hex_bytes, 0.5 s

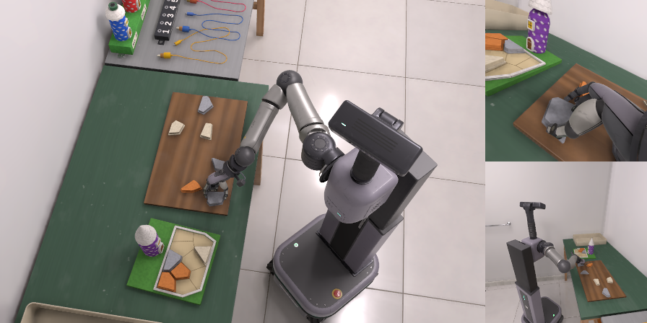R -116 1670 704, -5 88 -48, -100 0 10, 34, tips 13 8 104, 13 72 105, 5 36 59, -8 34 52. Base. Camera 2614, -1 89 45, 100 1 0

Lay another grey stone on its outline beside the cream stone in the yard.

94E9296E37998028C4C1D80580F8028008008008008017D88008017DC800800800
